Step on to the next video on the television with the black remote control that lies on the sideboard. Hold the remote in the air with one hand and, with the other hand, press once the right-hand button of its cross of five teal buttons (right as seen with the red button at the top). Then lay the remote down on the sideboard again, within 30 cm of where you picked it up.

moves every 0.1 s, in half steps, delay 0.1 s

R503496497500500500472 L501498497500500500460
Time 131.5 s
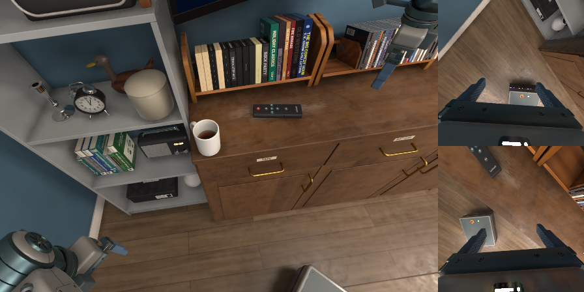C556 R599596365500600500561500579110e673494338 L426630256500600500561500579110e496591201

R500500500502498504500 L506496504501500497460
R497506503503494512500 L514496512502500495460
R492516512505488522500 L525492524505502491500
R489524520507482532500 L536492535508502488460
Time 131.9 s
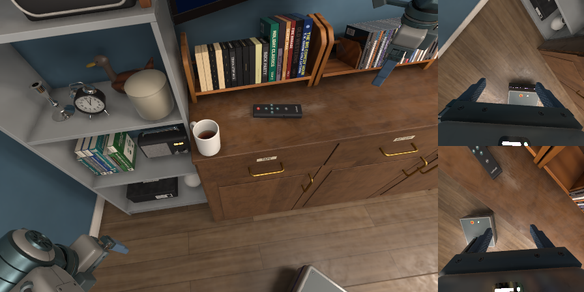C556 R599597366497600500560501580082e674495338 L426630257502600500561499579097e496591201

R482532523510478535500e588696463 L544488542509504485460
R467540520512478538500e567710463 L547488545511504485460
R452546516513476536500 L545488546510504483460
R437548511514476533500 L542490543510502483466
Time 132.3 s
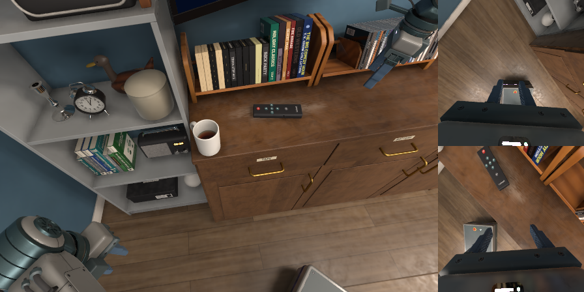C556 R595603370477597504549508587082e687522334 L434628264509599505563490577023e497590204

R421552509513476531500 L539492540508502483500
R406558514515476531500 L541490541508502483500
R397564519515474531500 L545488544510504483500
R391568524514474529500 L548486547510504483500
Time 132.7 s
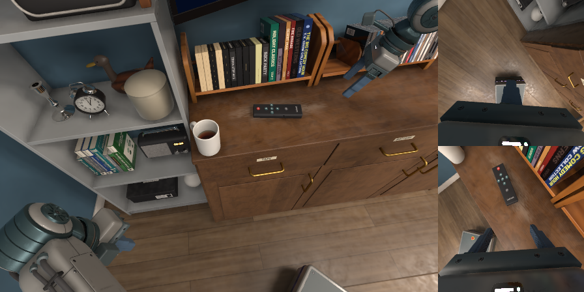C556 R582612373459591506535509593082e686556327 L440627271519598510562481576000e498588207

R386568524515474524500 L547486545510504483500
R384566523514476522500 L547486545511502485500
R387562520514478518500 L546488541509502485500
R399554517513480516500 L542490537509502485500
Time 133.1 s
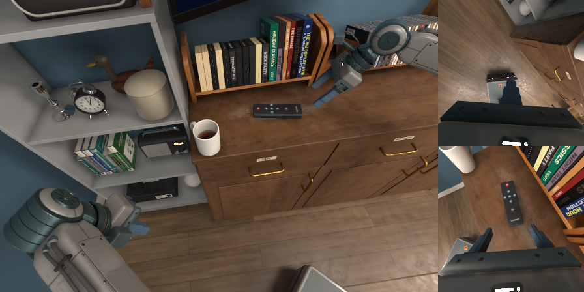C556 R564623377446584506520506598082e668585319 L448625279528595515561471573000e499586211

R415546514512484512500 L537490530508502488500
R435534510511486511500 L529490522507502491500
R455524506 L522492517504502494500
R475510502
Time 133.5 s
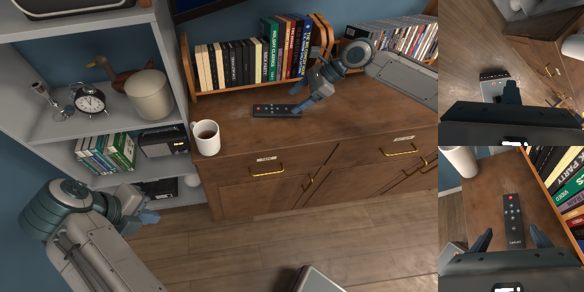C556 R550631380440580505510501600082e650597315 L453624285534592518560464571000e501586213

R489502500 L507496501501500497500
hold
hold
hold
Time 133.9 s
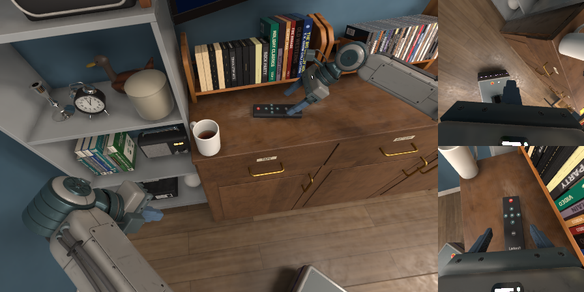C556 R548633380439579505509500600082e646598314 L455624286536592518560463571000e501585214

hold
hold
hold
R502494495 L500494496
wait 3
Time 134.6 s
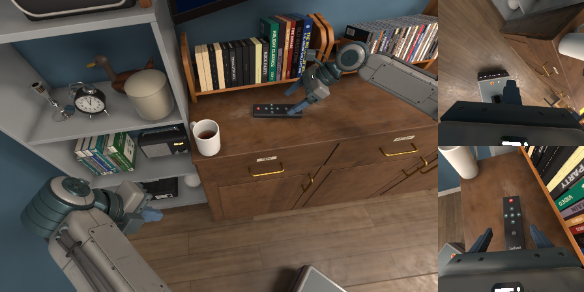C556 R548632380439579505509500600082e647598314 L454623286536592519560462571000e501585214

R501496497
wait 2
R496510502501498502500
R489528505
R483546507
R482552508
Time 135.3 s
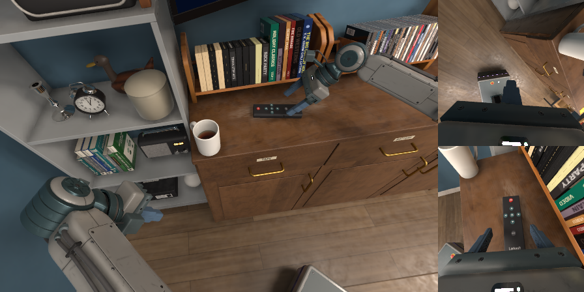C556 R548634380438579505508500600082e646599314 L455623285536592519560462571000e501585214

R484548504
R487536501
R493522499
hold
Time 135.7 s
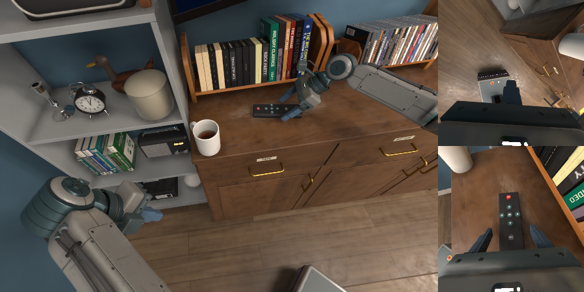C556 R545642382438578505508500600082e640601312 L454623286536592518560462571000e501585214

R499500498
R499498498500500500460
R499496498500500500460
R501496497500500500460
